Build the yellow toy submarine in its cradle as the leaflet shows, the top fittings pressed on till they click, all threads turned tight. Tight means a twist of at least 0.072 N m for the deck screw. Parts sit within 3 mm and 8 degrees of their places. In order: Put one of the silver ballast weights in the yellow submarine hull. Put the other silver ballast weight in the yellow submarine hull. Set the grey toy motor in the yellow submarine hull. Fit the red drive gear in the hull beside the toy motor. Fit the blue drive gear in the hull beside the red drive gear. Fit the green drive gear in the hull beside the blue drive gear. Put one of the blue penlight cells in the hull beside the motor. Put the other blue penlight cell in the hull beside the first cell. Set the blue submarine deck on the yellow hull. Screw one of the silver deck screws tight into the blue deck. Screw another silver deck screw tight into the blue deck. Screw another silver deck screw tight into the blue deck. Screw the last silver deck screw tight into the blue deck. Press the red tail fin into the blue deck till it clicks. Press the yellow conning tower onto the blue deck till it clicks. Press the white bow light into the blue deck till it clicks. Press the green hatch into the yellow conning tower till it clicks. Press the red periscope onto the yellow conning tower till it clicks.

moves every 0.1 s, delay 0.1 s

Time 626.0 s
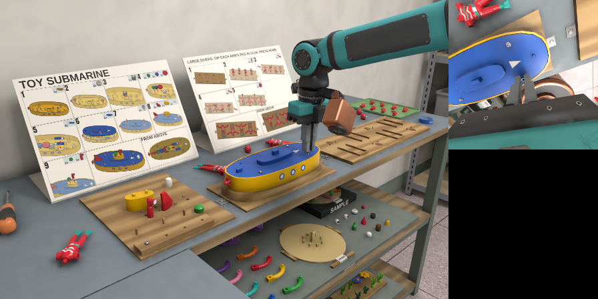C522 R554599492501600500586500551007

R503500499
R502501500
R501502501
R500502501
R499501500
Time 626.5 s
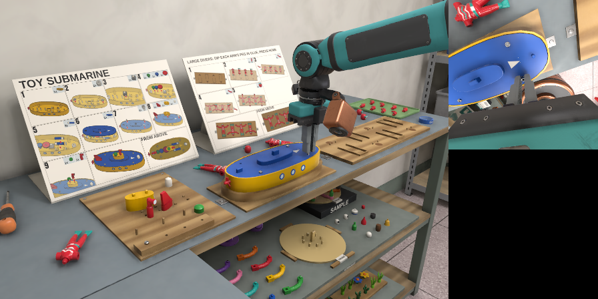C522 R554599492500600500586500551007

R499501499
R499501497
R501499497
R502499498
R502500499
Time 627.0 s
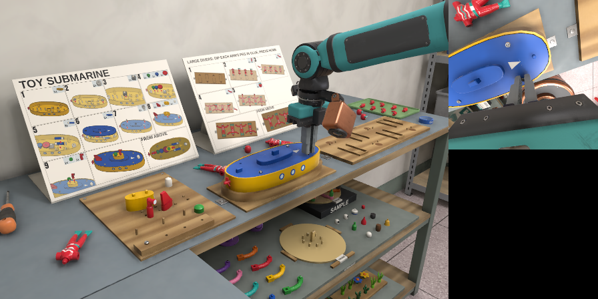C522 R554600492501600500586499551007

R501501499
hold
hold
R501500499500516500500
R501500499500533500500
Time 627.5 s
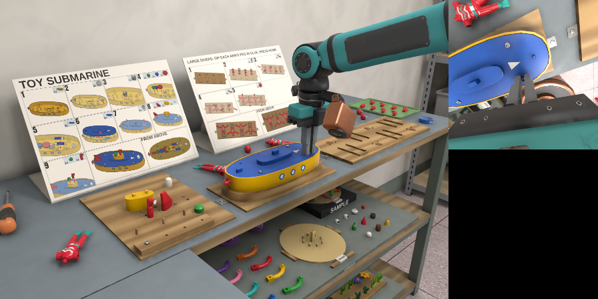C522 R554600492500600500586500551007

R501500499500551500500
R501500499500560500500
R501500499500565500500
R501500499500567500500
R501500499500567500500
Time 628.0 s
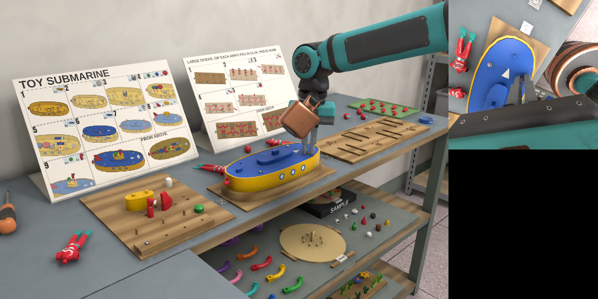C522 R554600492500600500596499472007

R501500499501567500500
R501500499501567500500
R501500499501567500500
R501500499500567501500
R501500499501567500500
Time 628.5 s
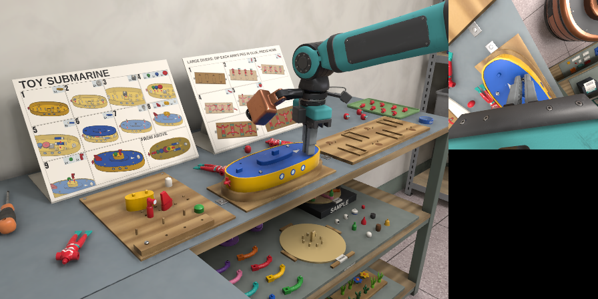C522 R554600492500600500525499403007

R501500499501567500500
R501500499501567499500
R501500499500567500500
R501500499500567500500
R501500499500567500500
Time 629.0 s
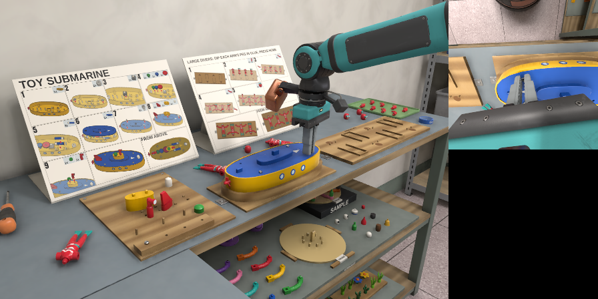C522 R554601492499600499429499429007

R501500499500567499500
R500500499500567499500
R500500499500567499500
R501500499500567499500
R501500499500566499500
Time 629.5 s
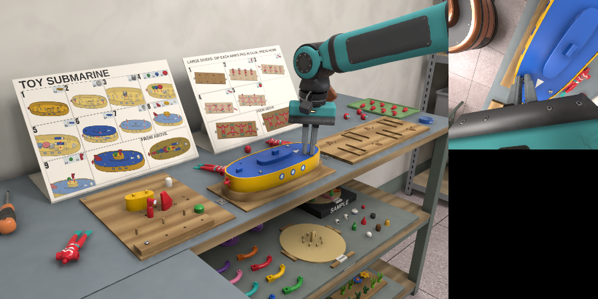C522 R554601492499600500403499525007

R501500500500566499500
R501500500499567499500
R501500500499567500500
R501500499499567500500
R501500499500567500500
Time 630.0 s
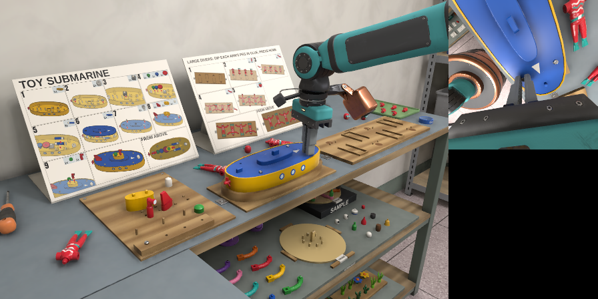C522 R554601492499600500471500596007

R501500499500566499500
R501500499499560500500
R501500499499551500500
R501500499499533500500
hold
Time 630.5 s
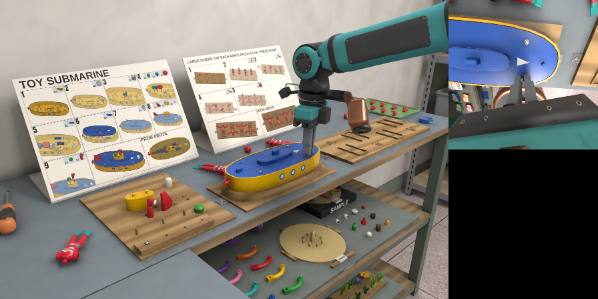C522 R554601492500600500558500581007

hold
hold
R501500499500500500510
R501500499500500500509
hold
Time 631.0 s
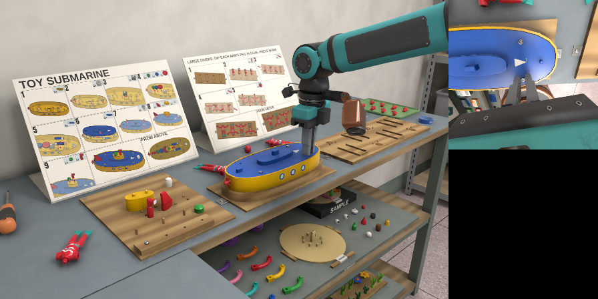C522 R554601492500600500564500577017

hold
R500499499500498500500
R500499499500484500500
R500498499500468500500
R501498499500451500500
R501498499500441500500
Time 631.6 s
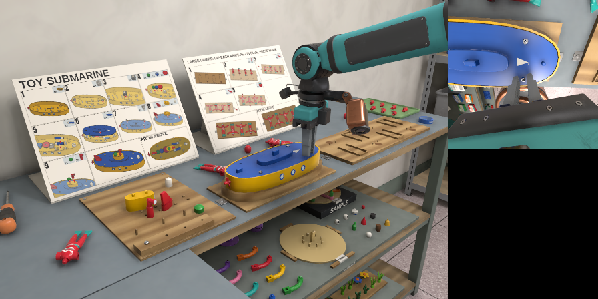C522 R554601492500600500550500586016

R501499499500435500500
R500499499500434500500
R500499499501434500500
R500499499501434500500
R501498499501434501500
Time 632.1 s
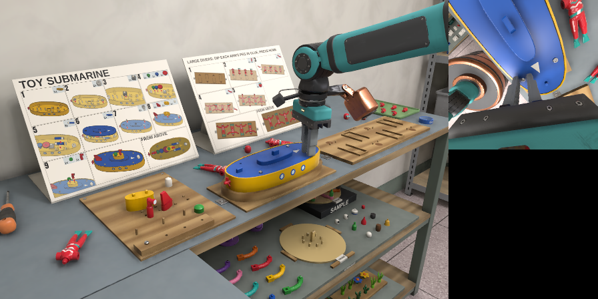C522 R554601492500600499457501590016

R501499499500434500500
R501499499500434500500
R500499499500434500500
R500498499500434501500
R501498499500434501500
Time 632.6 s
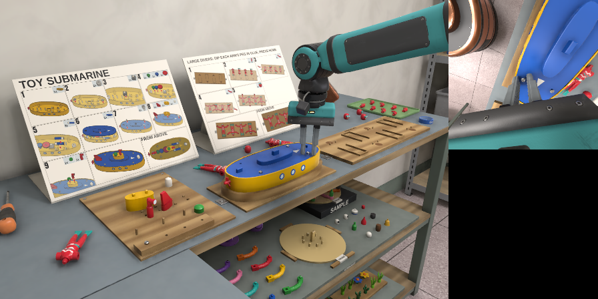C522 R554601492501600500400501510016

R501499499500434501500
R501499499501434500500
R500499500500434500500
R500498499500434500500
R500499500500434501500
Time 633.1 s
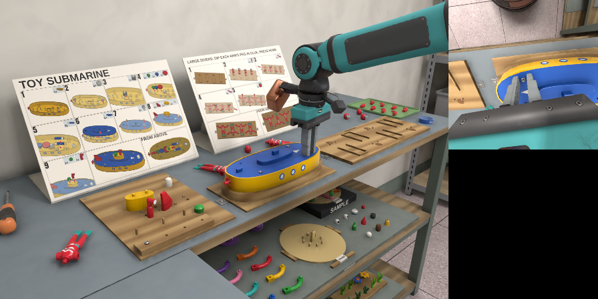C522 R554601492501600500440501420016

R501499499500434501500
R501499499500434501500
R501499499500434500500
R500499499500434500500
R500499499500434500500
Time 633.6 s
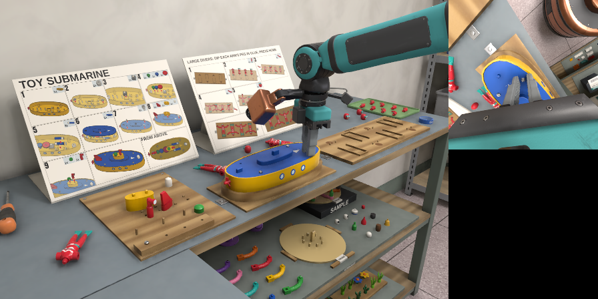C522 R554601492500600500538501408016

R500499499499434500500
R501498500499434499500
R501498500500434499500
R500499500500435500500
R500499499500441500500
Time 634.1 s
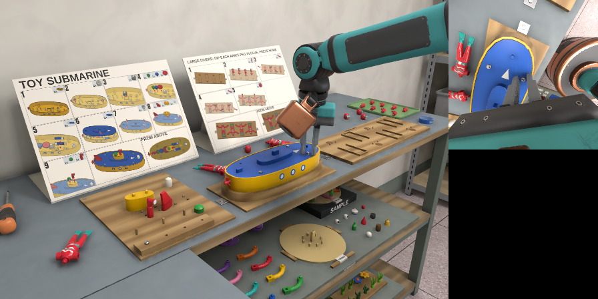C522 R554601492500600500599500485016

R500499499500451500500
R501499499500469500500
R501498499500485500500
hold
R500499499
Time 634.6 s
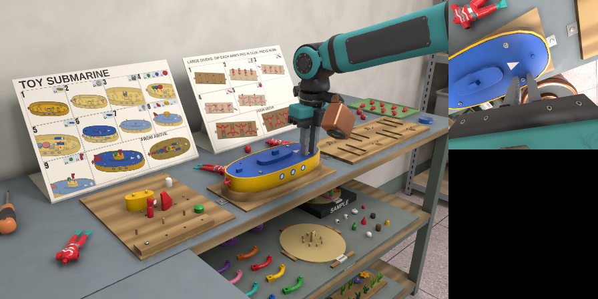C522 R554601492499600500587501549016

hold
hold
hold
R501498499500500500484
hold
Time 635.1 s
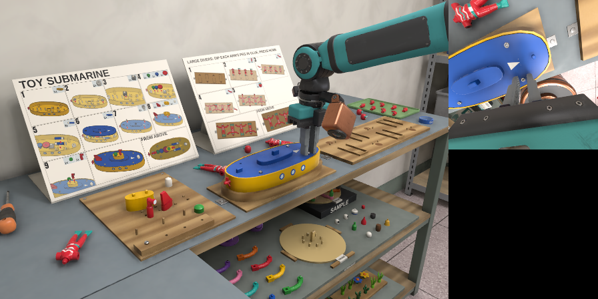C522 R554601492500600500587500550016

hold
hold
R501498499500509500500
R501498499500524500500
R500498499500542500500
R500499499500555500500
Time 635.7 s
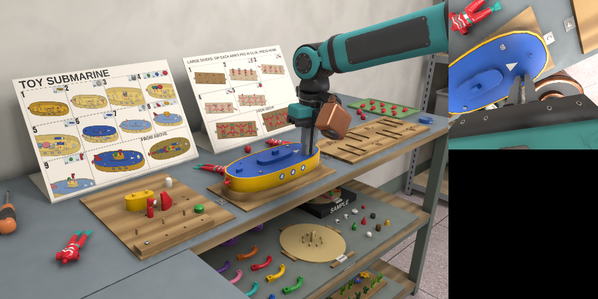C522 R554601492500600500594500534008

R500499499500562500500
R501499499500565500500
R501498499500566500500
R501499499500566500500
R501499499500566500500
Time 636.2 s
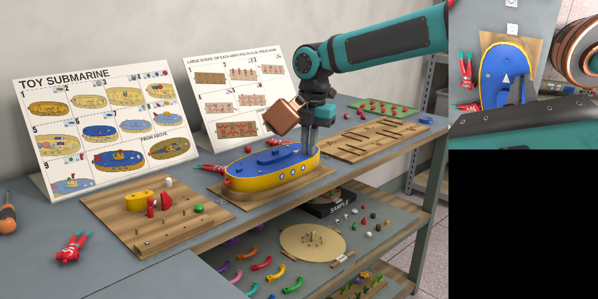C522 R554601492500600500581500442008

R501498499500566500500
R501498499500566500500
R501499499500566500500
R501499499501566500500
R501499499500566499500
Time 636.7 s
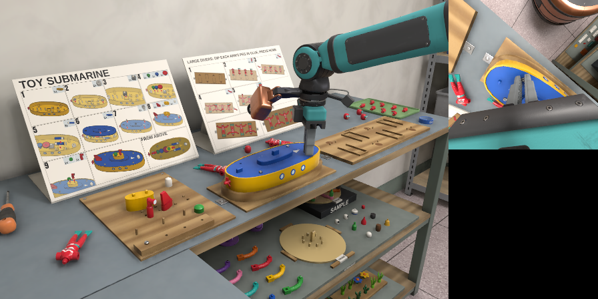C522 R554601492500600499492499400008

R501499499500566499500
R501499499500566499500
R501499499501566500500
R501499499501566500500
R501499499500566499500
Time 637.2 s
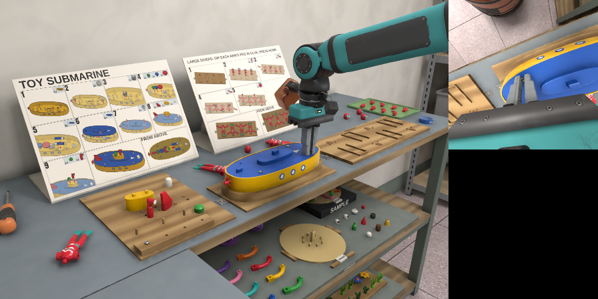C522 R554601492499600500410499456008

R501499499500566499500
R501499499500566499500
R501499499500566499500
R501499499500566500500
R501499499499566500500
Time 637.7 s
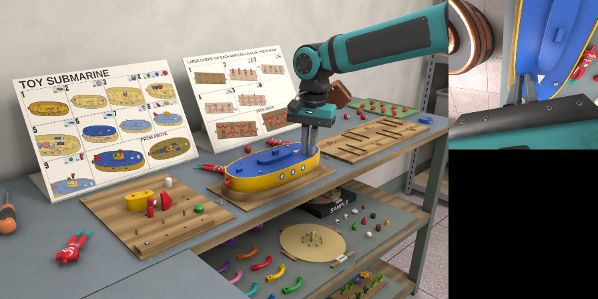C522 R554601492500600500416499554008

R501499499499566500500
R501499499499566500500
R501499499499566499500
R500499499499566500500
R500499499499562500500
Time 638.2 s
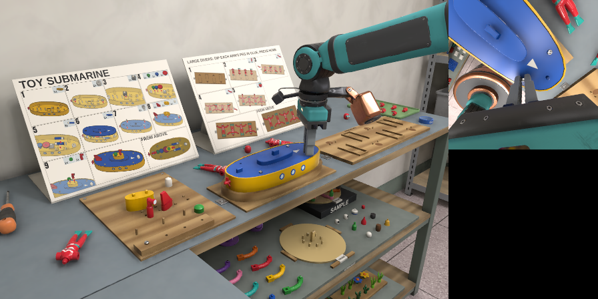C522 R554601492500600500503500600008

R500499499500556500500
R501499499500541500500
R501499499500523500500
hold
hold
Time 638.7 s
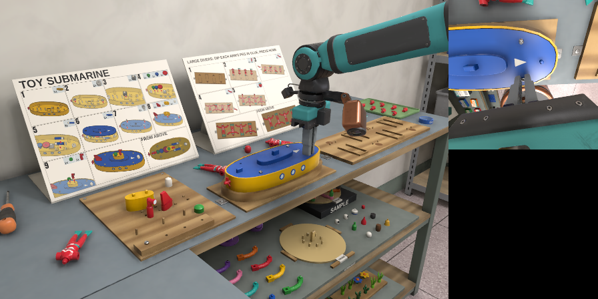C522 R554601492500600500564500577008

hold
R501498499500500500510
R500498499500500500508
hold
R500499499
R501499499500497500500
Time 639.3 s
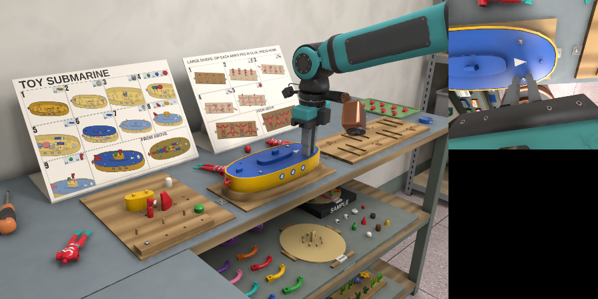C522 R554601492500600500564500576016

R501499499500484500500
R500499499500468500500
R500499500500451500500
R500499499500441500500
R501499499500435500500
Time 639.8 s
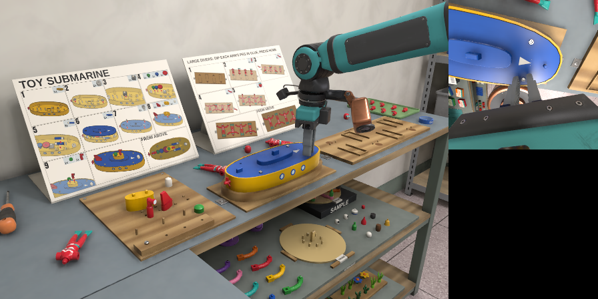C522 R554601492500600500536500593016

R501499499500434500500
R501499499500434500500
R500499499500434500500
R500498499500434500500
R500498499501434500500
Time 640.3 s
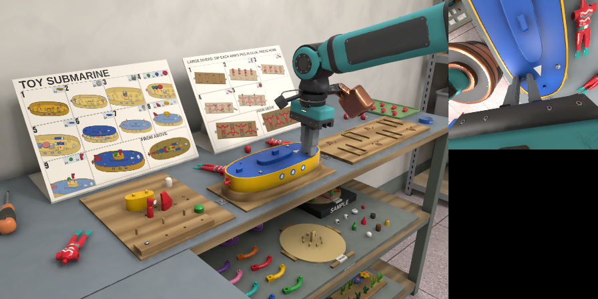C522 R554601492500600499440501580016

R501498499501434501500
R501499499501434501500
R501499499500434500500
R500499499500434500500
R500499499500434500500
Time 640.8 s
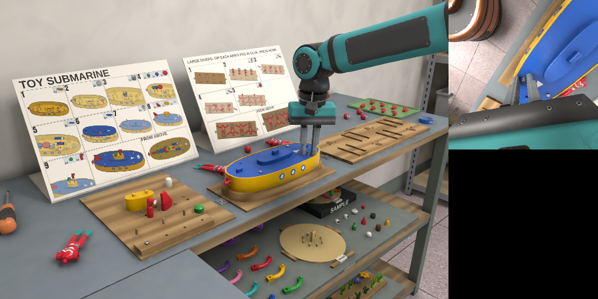C522 R554601492500600500401500490016

R501499499500434501500
R501499499500434501500
R501499499500434501500
R500498500500434500500
R500498500500434500500
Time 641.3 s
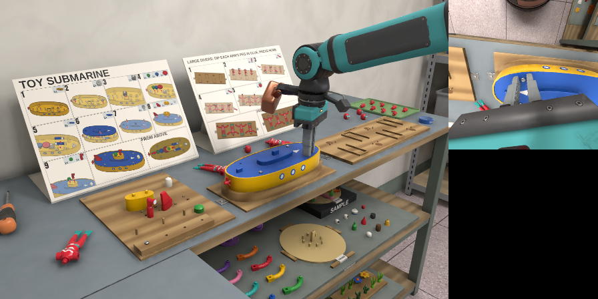C522 R554601492500600500458500409016

R500499500500434500500
R501499499500434500500
R501499499500434500500
R501499499499434500500
R500499499499434500500
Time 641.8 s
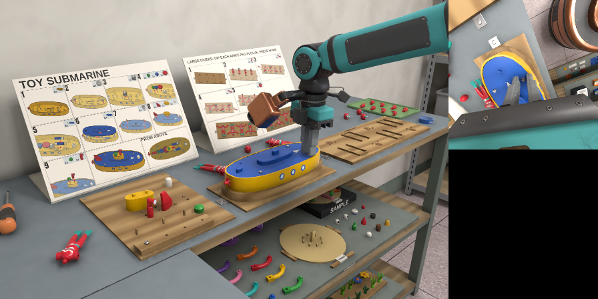C522 R554601492500600501556500417016

R500499499499434500500
R500498499500434500500
R501499499500435500500
R501499499500441500500
R500499499500450500500
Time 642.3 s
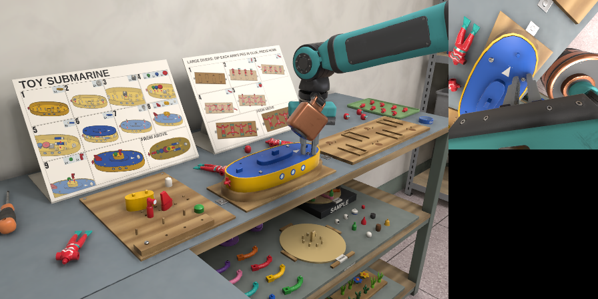C522 R554601492500600500600500505016

R500499499500468500500
hold
hold
hold
R501498499500501499484
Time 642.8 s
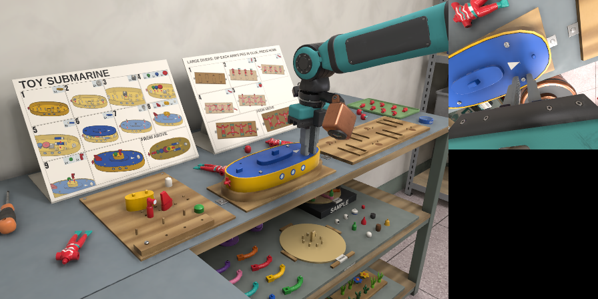C522 R554601492499600500587501550016

hold
R500499500500500500500
hold
R500499499500502500500
R500499499500516500500
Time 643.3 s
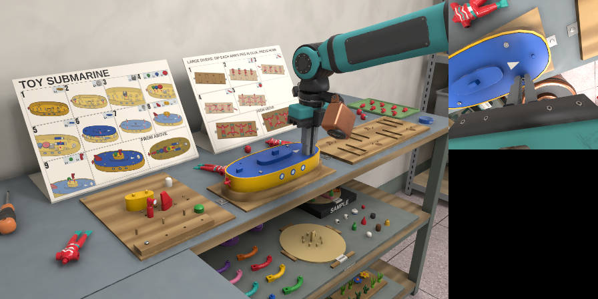C522 R554601492500600500587500550007

R500499499501533500500
R501499499501549500500
R501499499500559500500
R501499499500564501500
R501499499500566501500
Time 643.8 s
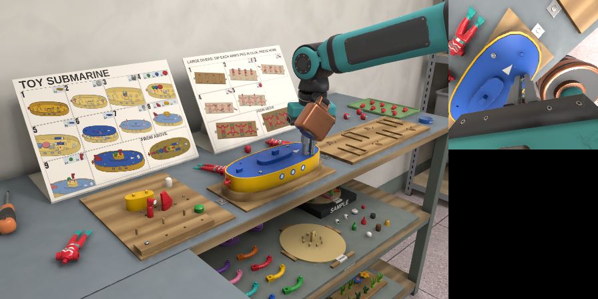C522 R554601492500600500600500500007

R501499499500566500500
R501499499500566500500
R501499499500566500500
R501499499501566500500
R501499499501566500500
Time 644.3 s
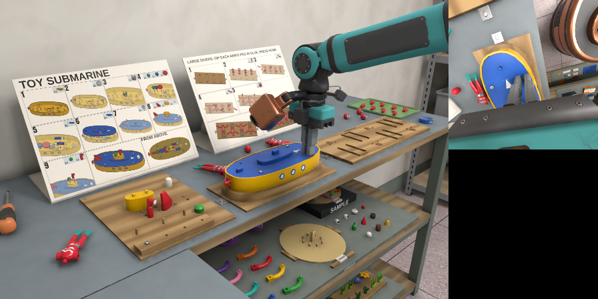C522 R554601492500600499551499414007

R501499499501566500500
R501499499501566500500
R501499499500566500500
R501499499500566500500
R501499499500566500500
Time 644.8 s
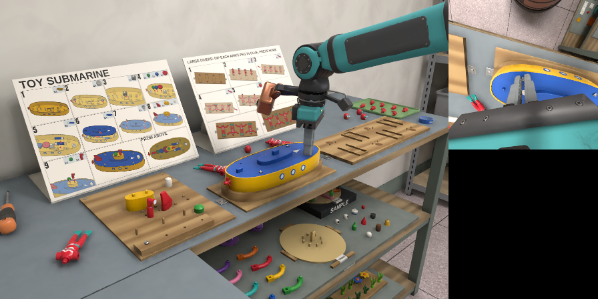C522 R554601492500600500453500412007

R501499499500566499500
R501499498500566499500
R501499498500566499500
R501499498500566499500
R501499498500566499500
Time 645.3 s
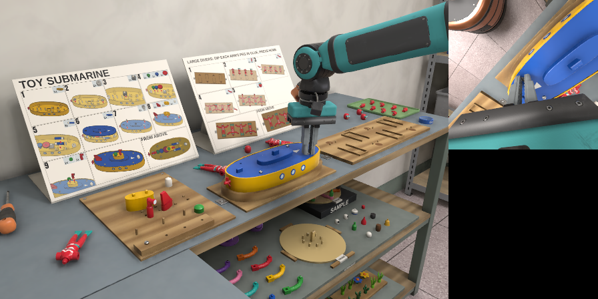C522 R554601493499600500400499495007

R500499498500566499500
R500499498499566500500
R500499499499566500500
R500499499499566500500
R500499499499566500500
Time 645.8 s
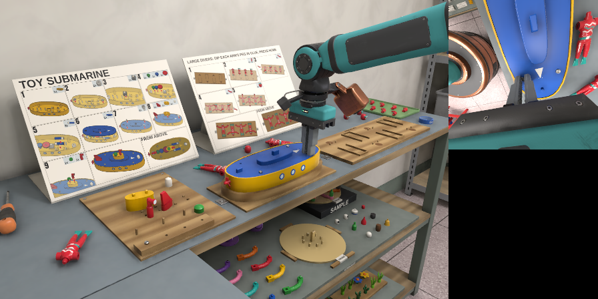C522 R554601492500600500444499583007

R500499499500566500500
R500499499500565500500
R500499499500559500500
R500499499500550500500
R500499499500532501500
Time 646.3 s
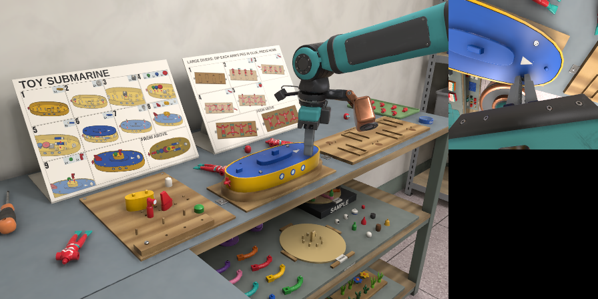C522 R554601492500600500541499591007

hold
hold
hold
R500499499500500500510
R500499499500500500509
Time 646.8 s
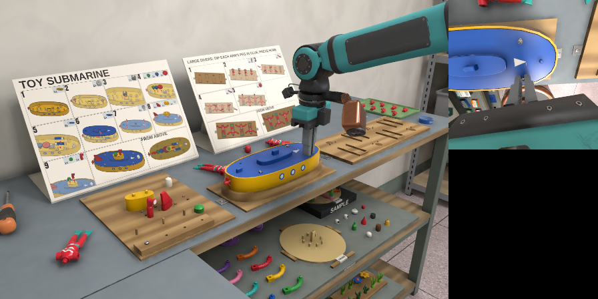C522 R554601492500600500564500576007

hold
hold
R501499499500497500500
R501499499500484500500
R501499499500468500500
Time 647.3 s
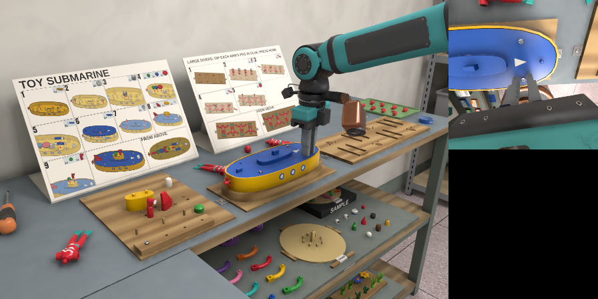C522 R554601492500600500563500578016

R500498500500451500500
R500498499500441500500
R500499499500435500500
R501499499500434500500
R501499499500434500500
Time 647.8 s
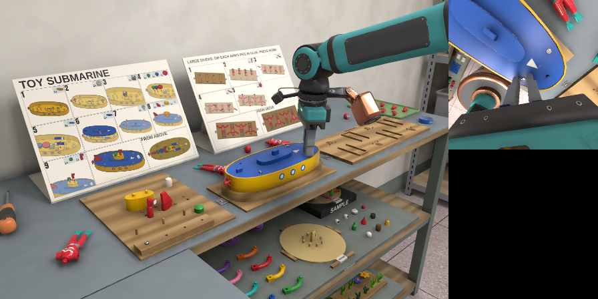C522 R554601492500600500487500599016

R501499499500434500500
R500499499501434500500
R500498499501434500500
R500498499501434500500
R501498499500434500500
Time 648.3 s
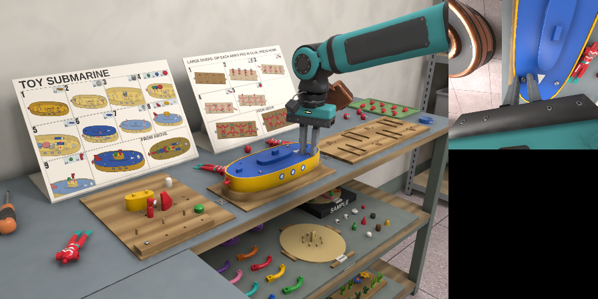C522 R554601492500600500408500540016

R501499499500434501500
R501499499500434501500
R501499499500434501500
R500499499500434500500
R500499500500434500500
